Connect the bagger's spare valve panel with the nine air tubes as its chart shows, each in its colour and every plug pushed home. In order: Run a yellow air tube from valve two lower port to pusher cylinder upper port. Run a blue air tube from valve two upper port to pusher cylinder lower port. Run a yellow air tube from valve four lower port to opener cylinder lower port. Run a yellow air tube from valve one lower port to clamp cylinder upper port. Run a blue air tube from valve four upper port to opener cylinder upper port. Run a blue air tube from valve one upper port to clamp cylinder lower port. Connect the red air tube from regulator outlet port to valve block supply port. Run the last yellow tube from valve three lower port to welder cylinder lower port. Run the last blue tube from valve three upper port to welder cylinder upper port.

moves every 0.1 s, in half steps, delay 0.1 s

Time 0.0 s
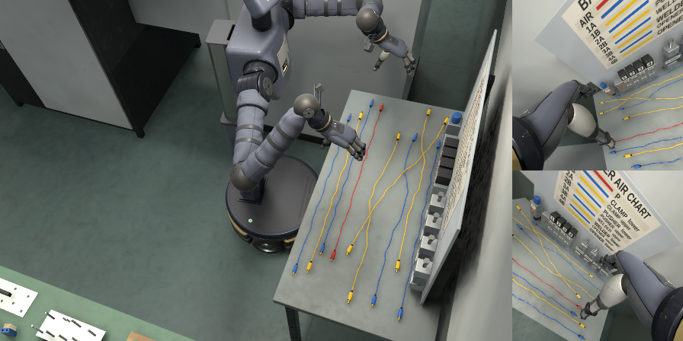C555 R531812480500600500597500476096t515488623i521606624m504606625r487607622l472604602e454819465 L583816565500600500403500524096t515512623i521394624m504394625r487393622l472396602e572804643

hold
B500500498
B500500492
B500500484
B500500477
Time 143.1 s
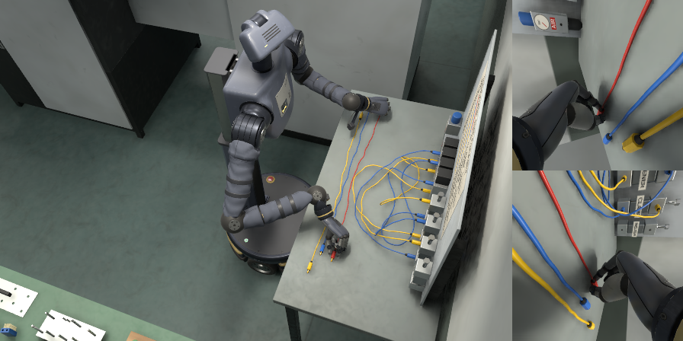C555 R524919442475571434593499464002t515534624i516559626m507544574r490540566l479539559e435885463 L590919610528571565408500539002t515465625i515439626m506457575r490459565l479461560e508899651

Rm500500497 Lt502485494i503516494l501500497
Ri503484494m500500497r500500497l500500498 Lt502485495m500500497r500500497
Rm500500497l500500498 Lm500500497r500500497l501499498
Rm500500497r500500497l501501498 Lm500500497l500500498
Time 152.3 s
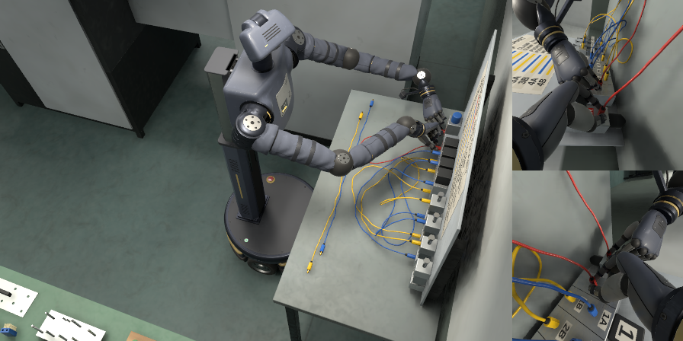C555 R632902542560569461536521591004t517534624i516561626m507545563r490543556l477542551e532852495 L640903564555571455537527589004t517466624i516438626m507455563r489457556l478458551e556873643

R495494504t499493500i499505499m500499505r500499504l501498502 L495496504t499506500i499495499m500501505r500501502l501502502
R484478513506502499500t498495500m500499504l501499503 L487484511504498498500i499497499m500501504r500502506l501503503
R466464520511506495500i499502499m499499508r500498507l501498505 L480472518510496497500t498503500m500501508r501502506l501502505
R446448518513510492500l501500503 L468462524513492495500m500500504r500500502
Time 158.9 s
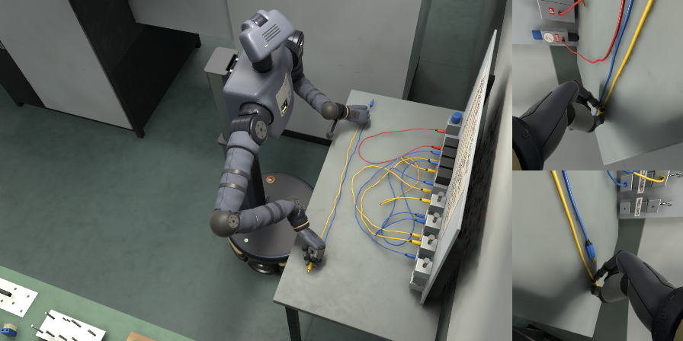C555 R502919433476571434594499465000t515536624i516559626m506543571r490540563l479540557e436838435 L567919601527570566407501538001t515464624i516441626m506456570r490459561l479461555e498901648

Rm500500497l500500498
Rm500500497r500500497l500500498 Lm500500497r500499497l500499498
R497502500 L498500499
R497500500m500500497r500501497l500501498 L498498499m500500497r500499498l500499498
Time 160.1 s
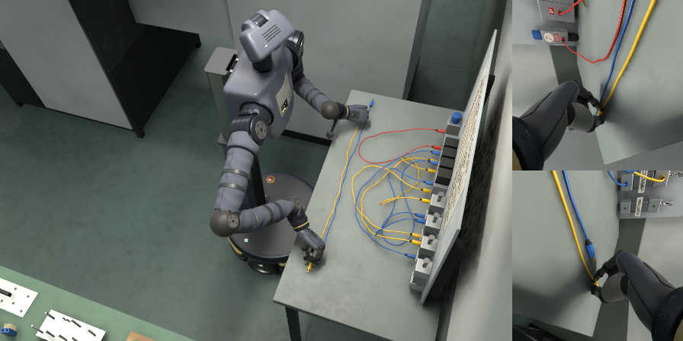C555 R502919433475571434594500465002t515535624i516559626m507545563r490542556l478542551e436838435 L567919601527570566407500538002t515465624i516441626m506456564r490458558l478459552e498901648

Rt501507498m500500502r500501501e492508504
hold
R497500500e488510506
Rt501508498i501491497e485512507
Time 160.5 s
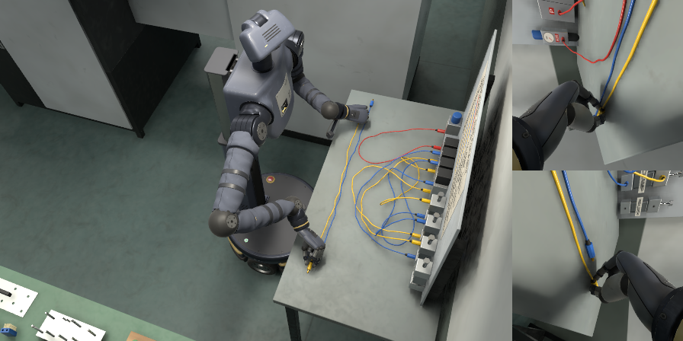C555 R502919433475571434594500465002t516535624i516559626m507545565r490543557l479541552e434839436 L567919601527570566407500537002t515465624i516441626m506456564r490458558l478459552e498901648

Rt501507498i501493498
Re487514508
Rl500500501e482520512
Re482520512
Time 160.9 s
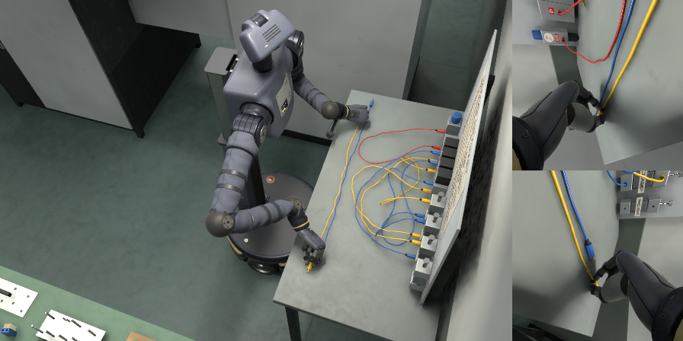C555 R501919433475571434594500465002t516535624i516559626m507545565r490543557l479541552e431842438 L567919601527570566407500538002t515465624i516441626m506456564r490458558l478459552e498901648

Re482518512
Re480522515
Re477528518
Re472532522
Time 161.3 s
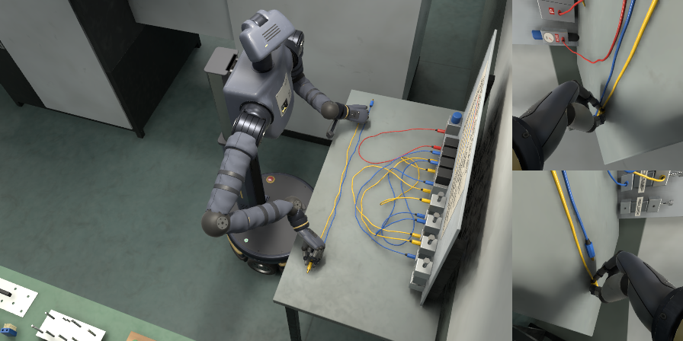C555 R501919433475571434594500465002t516535624i516559626m507545565r490543558l478541553e426847441 L567919601527570566407500538002t515465624i516441626m506456564r490458558l478459552e498901648

Re470538528 Lt502493498m500500501l501500501
Re468544534
Re465550542
R500500500e465554549
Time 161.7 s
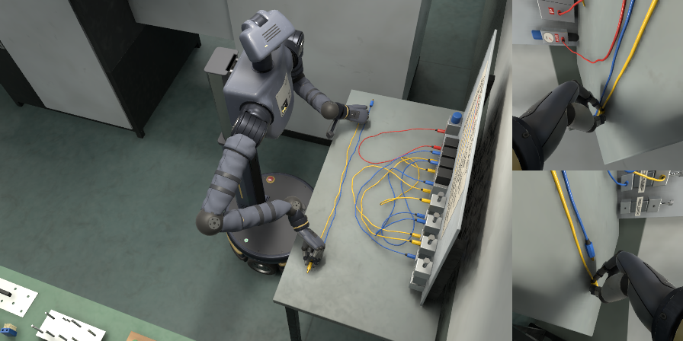C555 R502919433475571434594500465002t516535624i516559626m507545565r490543558l478541553e419856448 L567919601527570566407500537002t516465624i516441626m506456565r490458558l479459553e498901648

R500500500498500499500e468558556
R500500500e471560561
Re476562564
Re483562569
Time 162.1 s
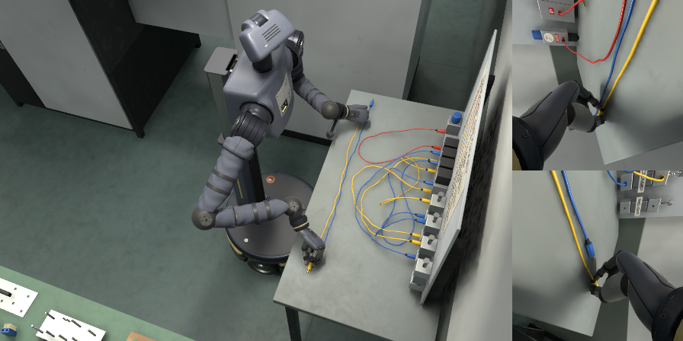C555 R501919433475571434594500465002t516535624i516559626m507545565r490543558l478541553e412869461 L567919601527570566407500538002t516465624i516441626m506456565r490458558l479459553e498901648

Re488560572
Re495558575
Re501556577
Re509552577
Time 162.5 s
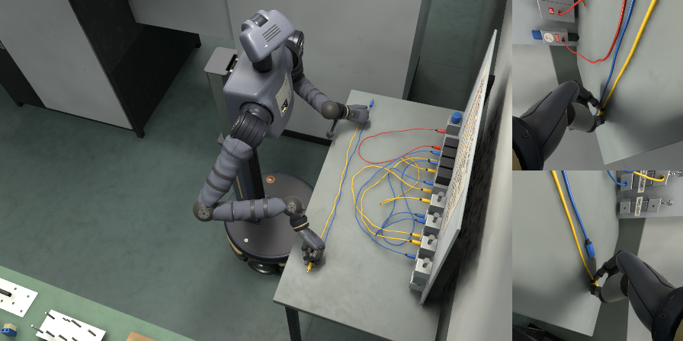C555 R501919433475571434594500465002t516535624i516559626m507545565r490543558l478541553e411882477 L567919601527570566407500537002t516465624i516441626m506456565r490458558l479459553e498901648

Re515550579
Re522548580
Re527544579
R500494500e528536567 L500494500
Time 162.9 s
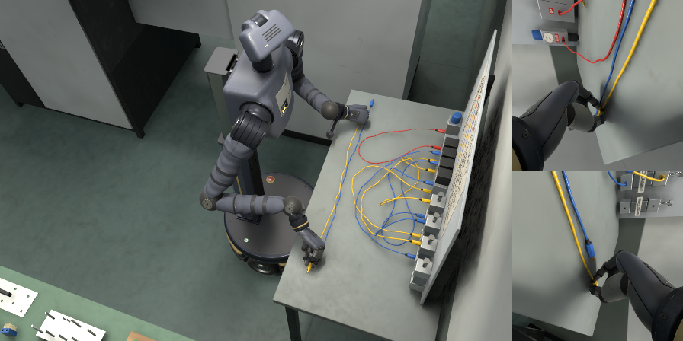C555 R501919433475571434594500465002t516535624i516559626m507545565r490543558l478541553e415893495 L567919601527570566407500538002t516465624i516441626m506456565r490458558l479459553e498901648

R500474500e518516530 L500474500500502500500
R503454500500494500500e503498490 L500452493500506500500
R508444499500484500500e487482459 L501438481500516500500
R514444498500474500500e476470444 L502432470500526500500
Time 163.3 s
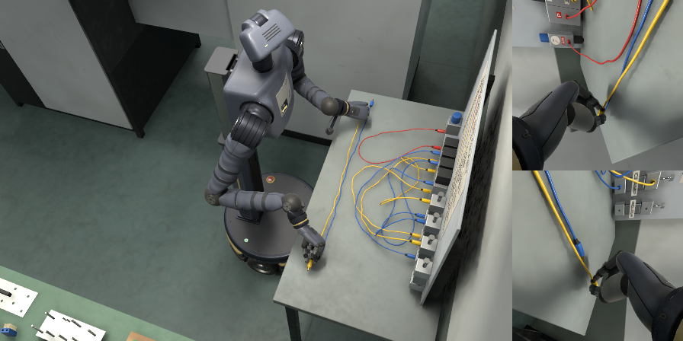C555 R502910433479571433595500470002t516535624i516559626m507545565r490543558l478541553e416893495 L568909599531570564410500543002t516465624i516441626m506456565r490458558l479459553e501902647

R520450497498468499500 L504434463500532500500
R522458496500466500500 L507442456500534500500
R525468496500466500500 L513454448500534500500
R529476494500464500500 L517464441500536500500
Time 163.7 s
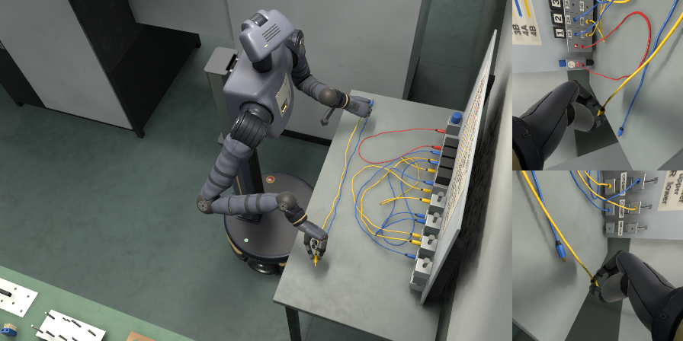C555 R508901432497570429600500495002t516535624i516559626m507545565r490543558l478541553e410884481 L570897589546570554424500564002t516465624i516441626m506456565r490458558l479459553e510901643

R533482492500464500500t502509497i501491497l500500499 L516470440500536500500t501491498e546494484
R536488491500466500500t502507498i501492498 L512474442500536500500t501490497i501509497m500500499l500500499e544492487
R540492492501466498500t502509497i501491497m500500499r499500499 L513480440500536500500t501489497i501511497r500499499
R540496492501464498500t501510497i501490497l500501499 L517484438498536499500t501488496i502512496m500499498r500499498
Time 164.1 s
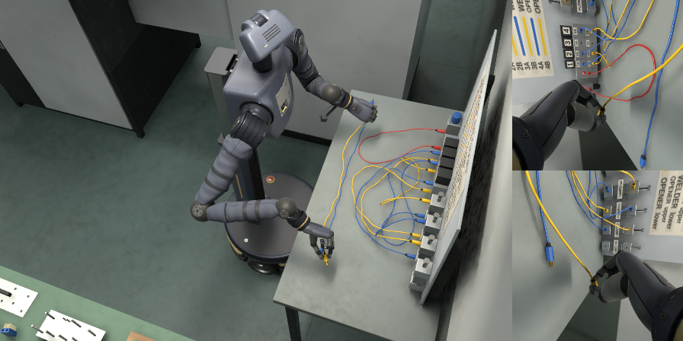C555 R517898430516571431597500522002t517535624i516559626m507545565r490543557l478541552e409874468 L574891575559570540444500583002t516465624i516441626m506456564r490458558l478459552e519900639

R541498490498464499500t500509498i501491497 L519488435498536499500t501486495i502514495
R544498490498464499500t500510497i501490496m500500499 L523492433500536500500t501485495i502515495l500500499
R547498489500464500500t501511496i502488496r500500499 L526496430500536500500
R549498486501466498500t501513496i502487496 L528500429499536502500
